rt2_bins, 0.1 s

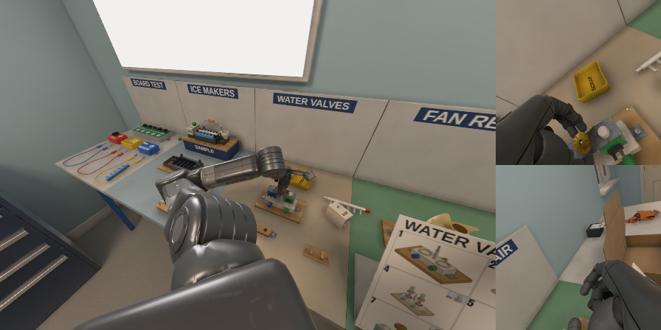R 606 57 334, 49 66 -57, 80 -60 0, 19, tips 17 23 106, 17 71 108, 6 43 74, -10 40 66, -21 39 59. L 282 476 105, 0 -1 -100, -70 -71 0, 31, tips 15 -24 125, 24 -70 126, 6 -70 125, -10 -40 66, -21 -39 59. Base. Head 72 38. Camera 36 85 578, 22 75 -62, 95 -30 -4

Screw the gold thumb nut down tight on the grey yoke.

0 128 128 128 128 128 128 203 128 128 128 128 128 128 128 128 128 128 128 128 128 128 128 128 128 128 128 128 160 172 128 128 128 128 128 128 128 128 128 128 128 128 128 128 128 128 128 128 128 128
